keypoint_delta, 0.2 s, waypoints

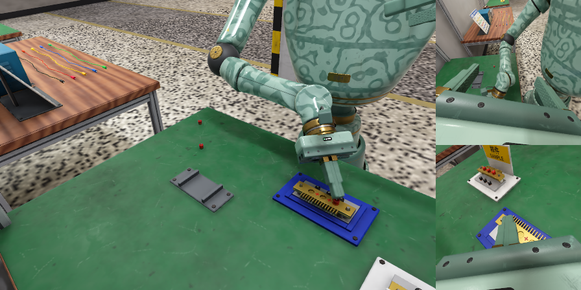R 214 422 412, 9 55 -83, -99 0 -11, 0. L 309 115 516, -68 40 62, 73 30 61, 110. Camera 489, -4 58 82, 100 6 0

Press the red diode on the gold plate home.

R500508500500501499500501499 L500500500
